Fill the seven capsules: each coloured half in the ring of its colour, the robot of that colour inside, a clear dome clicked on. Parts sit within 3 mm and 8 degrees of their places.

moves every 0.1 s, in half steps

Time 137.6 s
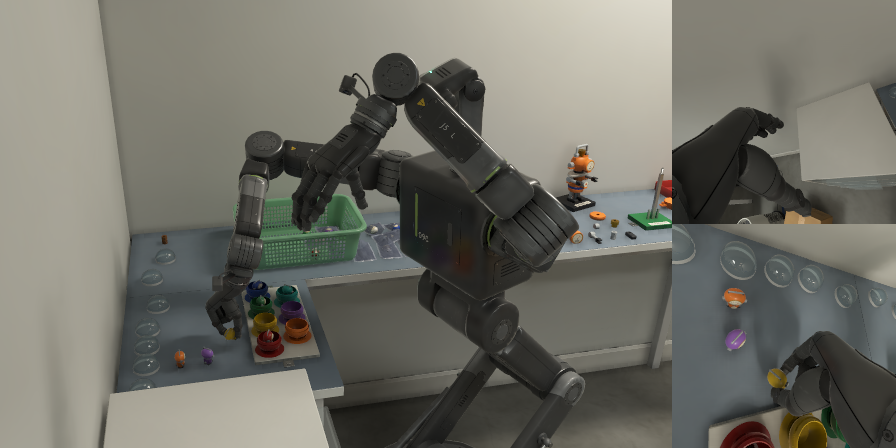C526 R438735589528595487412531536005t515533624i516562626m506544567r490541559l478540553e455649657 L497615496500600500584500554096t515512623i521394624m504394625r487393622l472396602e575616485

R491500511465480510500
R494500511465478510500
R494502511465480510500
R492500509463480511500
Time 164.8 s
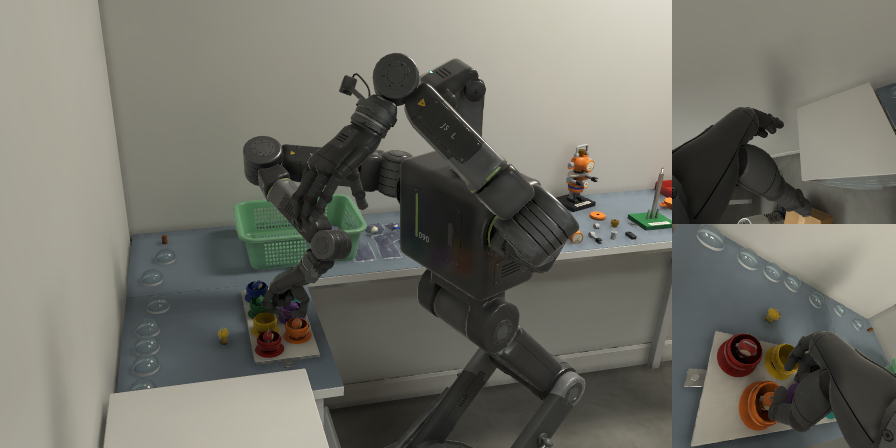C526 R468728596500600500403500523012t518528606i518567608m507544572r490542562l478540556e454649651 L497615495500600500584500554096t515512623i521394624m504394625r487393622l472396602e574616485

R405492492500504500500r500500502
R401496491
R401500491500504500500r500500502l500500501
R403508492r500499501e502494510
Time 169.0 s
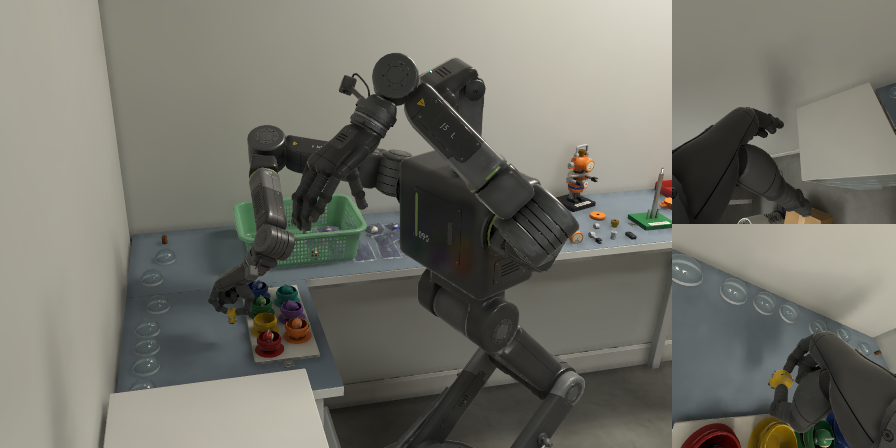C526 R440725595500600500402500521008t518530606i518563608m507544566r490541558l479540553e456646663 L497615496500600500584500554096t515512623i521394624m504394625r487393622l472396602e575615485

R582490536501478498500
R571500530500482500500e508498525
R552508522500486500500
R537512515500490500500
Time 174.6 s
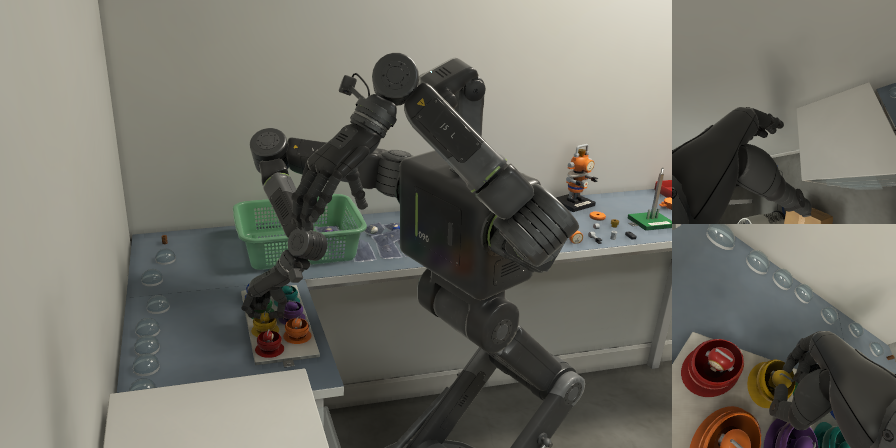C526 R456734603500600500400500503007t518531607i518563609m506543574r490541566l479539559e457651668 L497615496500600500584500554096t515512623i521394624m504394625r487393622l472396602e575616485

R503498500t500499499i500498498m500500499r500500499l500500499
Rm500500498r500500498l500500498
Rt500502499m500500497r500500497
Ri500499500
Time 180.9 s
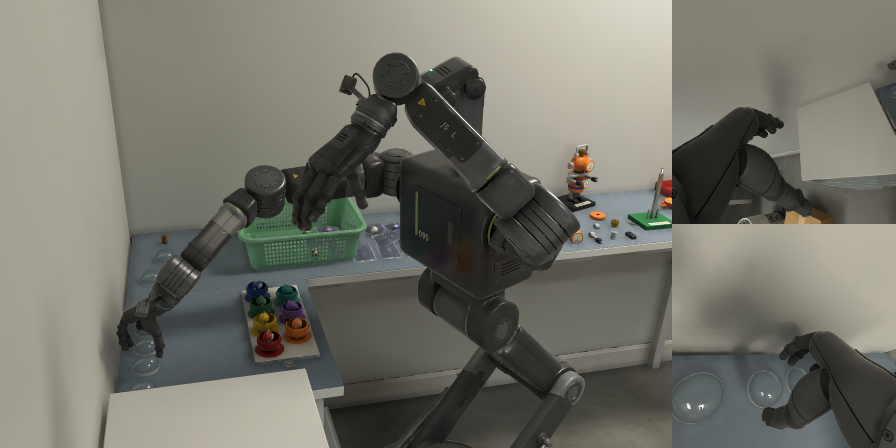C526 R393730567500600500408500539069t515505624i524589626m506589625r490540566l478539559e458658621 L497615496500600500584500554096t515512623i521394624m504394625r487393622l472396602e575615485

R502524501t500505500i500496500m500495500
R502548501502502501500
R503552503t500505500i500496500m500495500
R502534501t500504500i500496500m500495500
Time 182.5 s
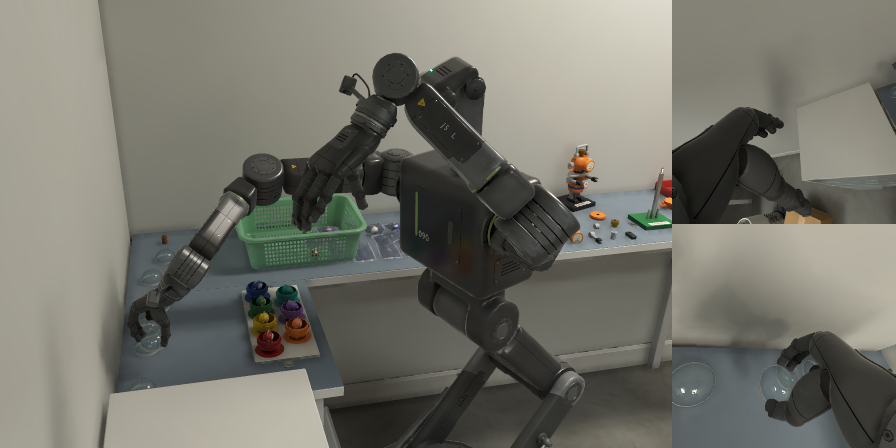C526 R399724570499600500407499538046t516516624i523576625m506577625r490540562l479540556e456652630 L497615495500600500584500554096t515512623i521394624m504394625r487393622l472396602e575615485

R591460550501492498500r500500497l500501498
R599482553501492498500m500481494r500500497l501501498
R602492556501494498500e501472574
R602498556501494498500r500501497l500501498
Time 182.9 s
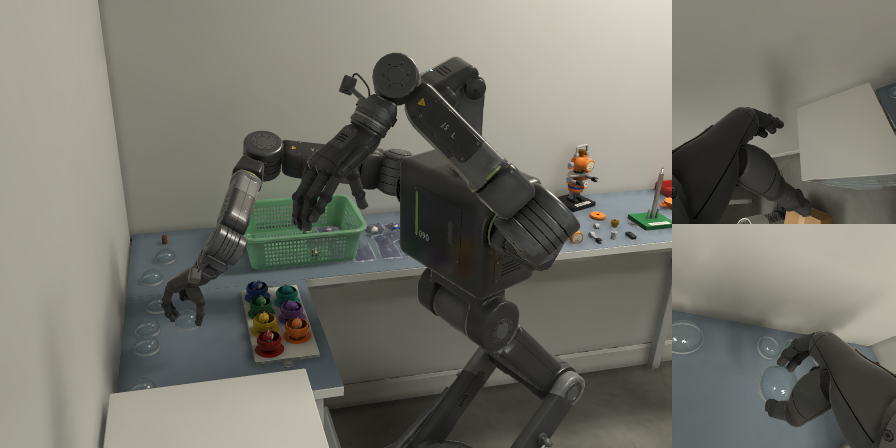C526 R417718580499600500406499533045t516515624i523575625m505576625r490540559l479540553e455644646 L497615496500600500584500554096t515512623i521394624m504394625r487393622l472396602e575615485

R602500556501492498500
R602500556500492497500
R602500556500492497500r499501499l500501499
R602502553501492498500
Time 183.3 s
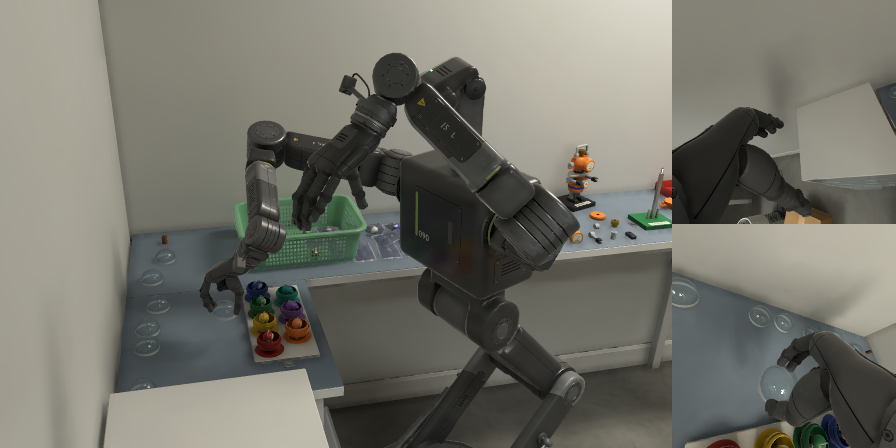C526 R437718591499600500404499528045t516515624i523575625m506576625r490541557l478542552e456642658 L497615496500600500584500554096t515512623i521394624m504394625r487393622l472396602e575615485

R603508554501492498500e506502536
R590518548501494498500t501535490i498482496r500501499e504504524
R566526536501496498500
R540524520500496500500
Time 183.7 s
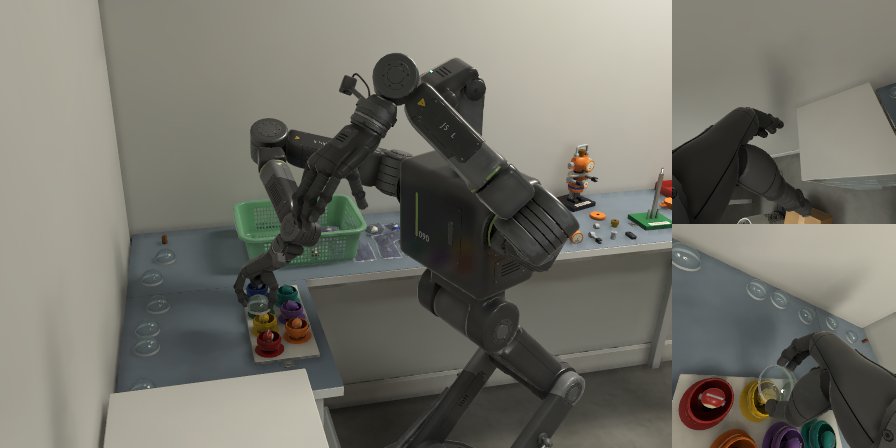C526 R454721601499600500403499523045t515515624i523575625m506576625r490542556l478542551e457643664 L497615496500600500584500554096t515512623i521394624m504394625r487393622l472396602e575616485

R519514508
hold
R502498501501500498500
hold
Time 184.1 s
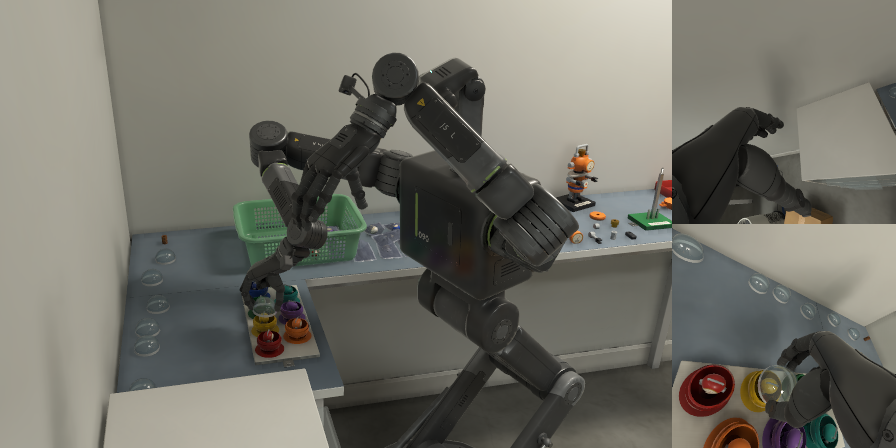C526 R456723602500600500403500522047t515514624i523575625m505576625r490542556l478542551e457645664 L497615496500600500584500554096t515512623i521394624m504394625r487393622l472396602e575616485

hold
R498514499501500496500
R496528499502500491500
R496530499503500490500
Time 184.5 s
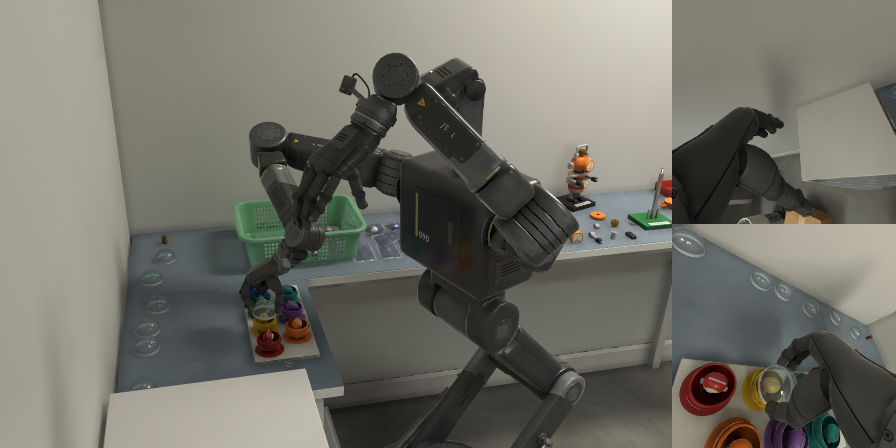C526 R456726601503600501403502522047t515513624i523575625m505577625r490542556l478542551e456646664 L497615496500600500584500554096t515512623i521394624m504394625r487393622l472396602e575616485

R498522499502500491500
R500516500502500494500
R502512501
R502508501
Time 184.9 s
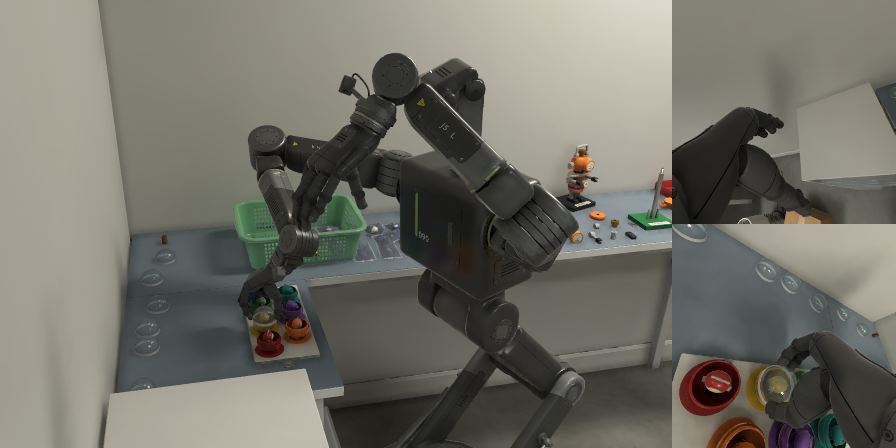C526 R455730601507600503403506522048t515513624i523575625m505577625r490542556l478542551e456647663 L497615496500600500584500554096t515512623i521394624m504394625r487393622l472396602e575616485

hold
hold
hold
R503508503
R503512503
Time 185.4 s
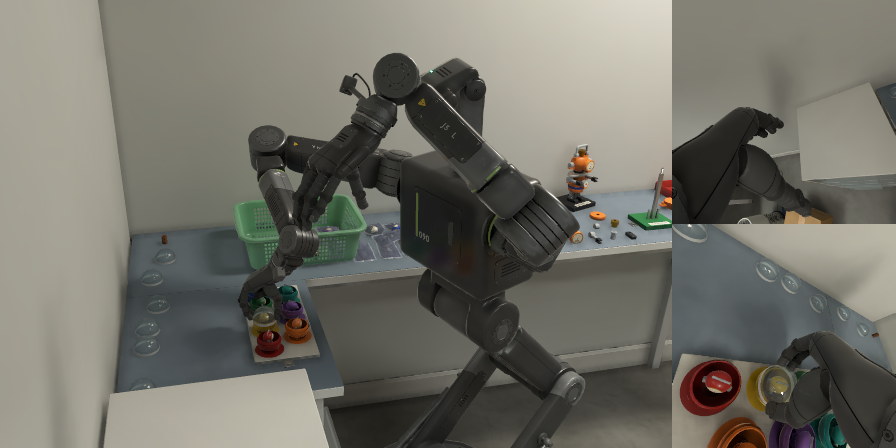C526 R455730601507600503403506522048t514513624i523575625m505577625r490542556l478542551e456647663 L497615496500600500584500554096t515512623i521394624m504394625r487393622l472396602e575616485

R503518503
R503524503
R503526503
R505530504
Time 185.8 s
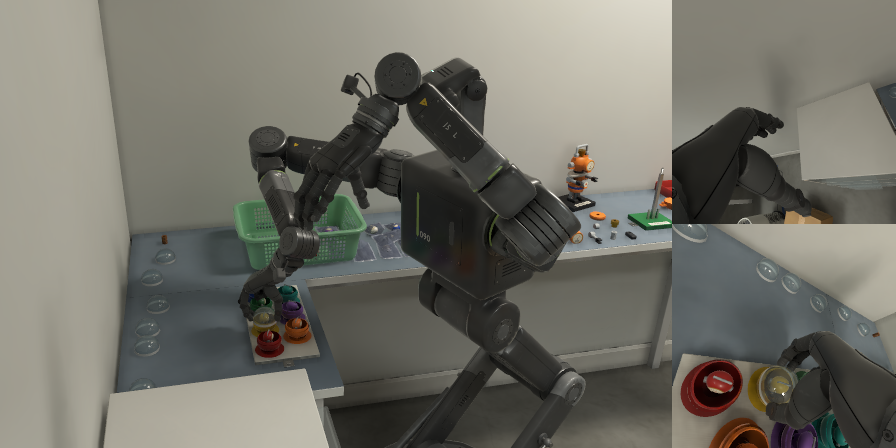C526 R455731601506600502403506523048t513512624i523574625m505576625r490542556l478542551e456648663 L498615496500600500584500554096t515512623i521394624m504394625r487393622l472396602e575616485

R497500500500500500500
hold
hold
hold
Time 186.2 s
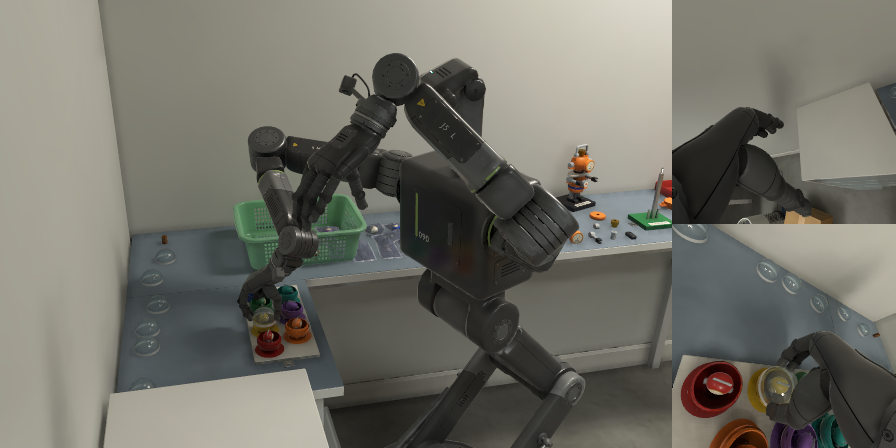C526 R455730601507600503403506522048t513512624i523574625m505576625r490542556l478542551e456648663 L497615495500600500584500554096t515512623i521394624m504394625r487393622l472396602e575616485

hold
R503500505500500500500
R505498507
hold
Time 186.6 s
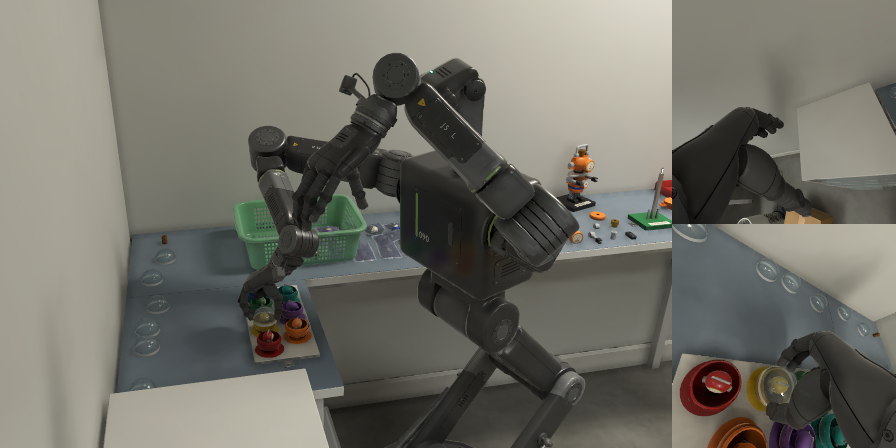C526 R455730601507600502403507522048t513512624i523574625m505576625r490542556l478542551e456648663 L497615495500600500584500554096t515512623i521394624m504394625r487393622l472396602e575616485

hold
hold
R503504503t503530494i499487497m500486496
R503510503t501510499i500496499m500495499
Rt500499500i500501500m500501500
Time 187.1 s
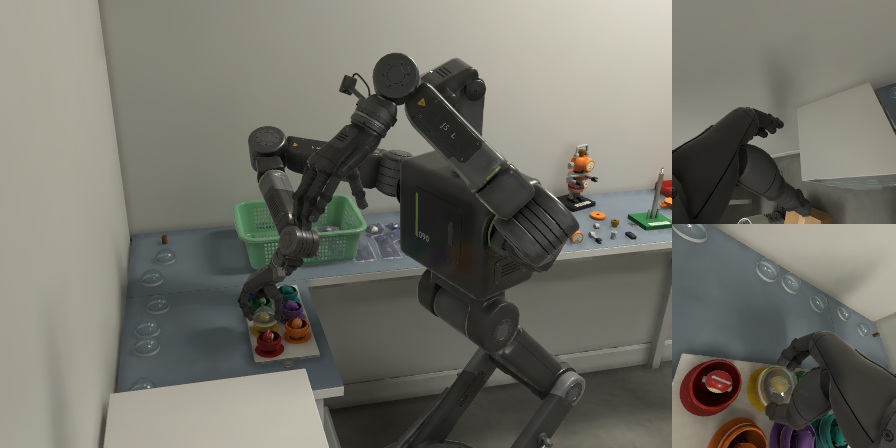C526 R455730601507600502403506522049t514512624i524575625m505576625r490542556l478542551e456648663 L497615495500600500584500554096t515512623i521394624m504394625r487393622l472396602e575616485

Rt500499500m500501500
Rt500499500i499501500m500501500
R502504501
Rt502508500i500499500m501499500r500498510l501497508
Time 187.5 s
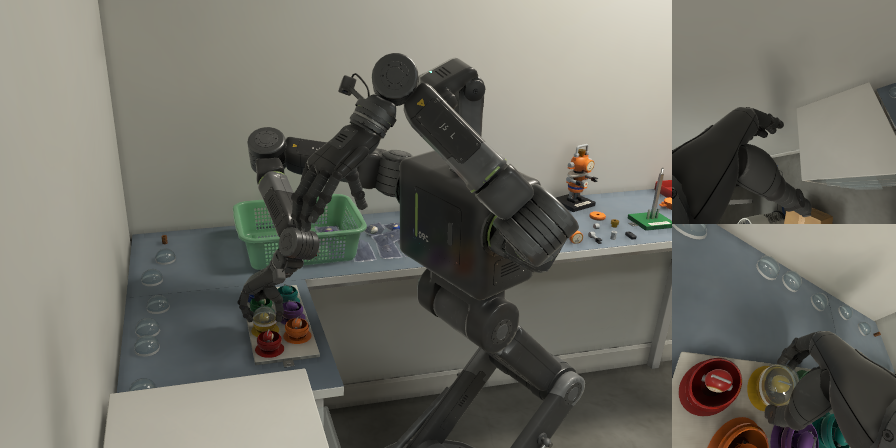C526 R455731601507600503403506522054t514509624i523577625m505578625r490542556l478542551e456649663 L497615495500600500584500554096t515512623i521394624m504394625r487393622l472396602e575616485

Rt502515499i500495500m501495499r500498508l501497506
Rt502522498i500491499m500491498r500500503l500499503
Rt501523497i499489499m500490498r500500497l500500498
Rm500489497r500500497
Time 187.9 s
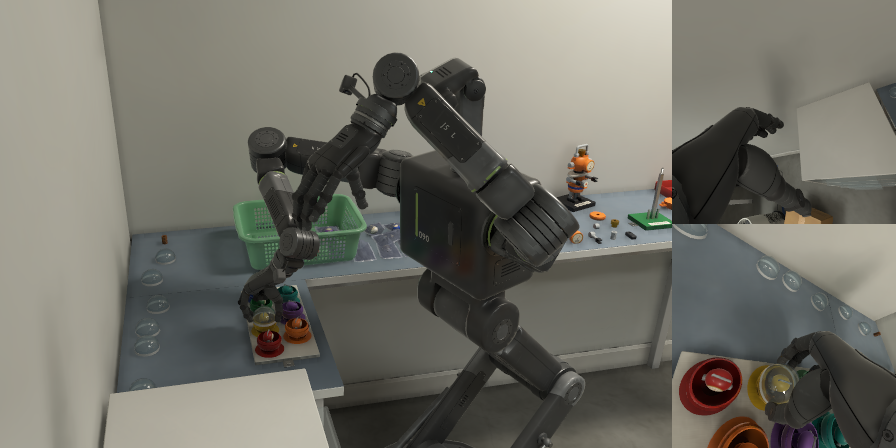C526 R456731601507600503403506522050t514512624i524577625m506578625r490541561l478540555e456649663 L497615496500600500584500554096t515512623i521394624m504394625r487393622l472396602e575616485

Rm500489498r500500497l501501498
Rl501501498
Rr500501497l500501498
hold
R502498501r500501498l500501498
R502496501
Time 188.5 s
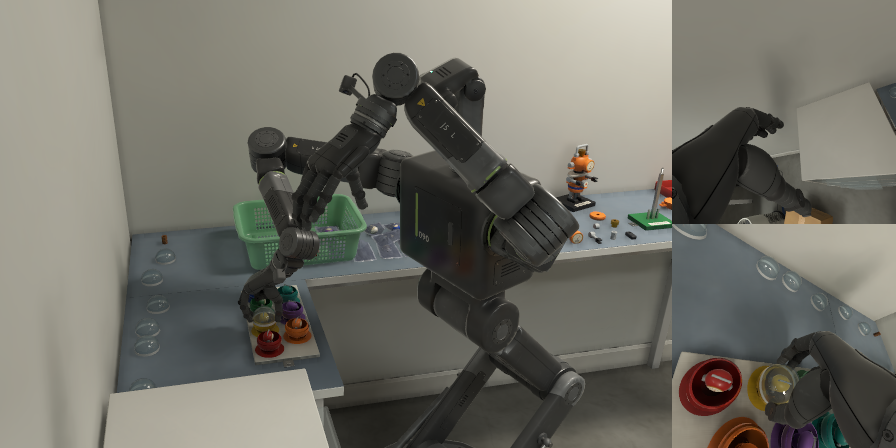C526 R455731601507600503403506523050t514512624i524576625m506578625r490541558l478541553e456648663 L497615496500600500584500554096t515512623i521394624m504394625r487393622l472396602e575616485

hold
R502496501r500501499
hold
hold
R503494500
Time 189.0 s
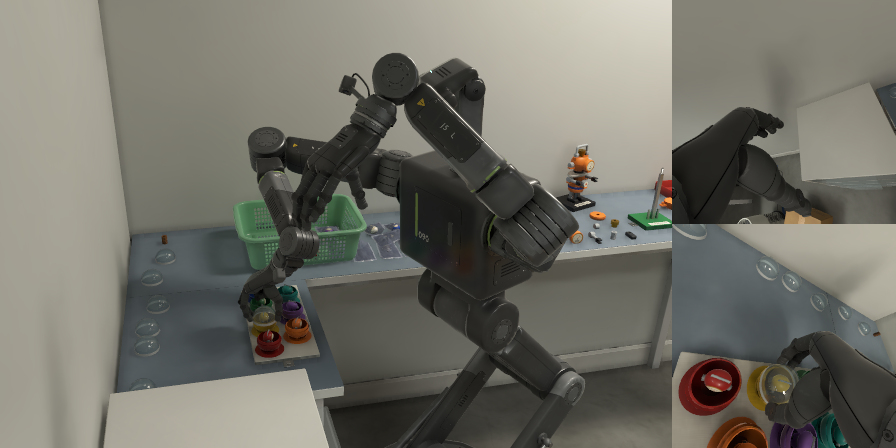C526 R455731602507600503403506522050t514512624i524576625m506578625r490543556l478542551e456648663 L497615496500600500584500554096t515512623i521394624m504394625r487393622l472396602e575616485

R503494500
R503494500
hold
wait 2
R504500501t501511499i499495499m500495499
